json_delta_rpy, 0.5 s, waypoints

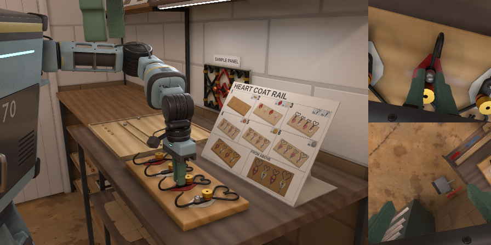R 380 -335 458, 0 0 -100, 0 100 0, 110. L 462 94 51, 0 1 -100, -45 89 1, 15. Base. Camera 453 -714 457, 3 96 -29, 100 -4 -2

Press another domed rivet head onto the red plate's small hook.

{"right": {"position": {"x": 0.2, "y": -0.1, "z": -0.2}}, "left": {"position": {"x": 0.1, "y": 0.0, "z": -8.8}, "grip": 0.07}, "base": {"forward": 0.0, "left": 0.1, "turn_left": 0.0}}
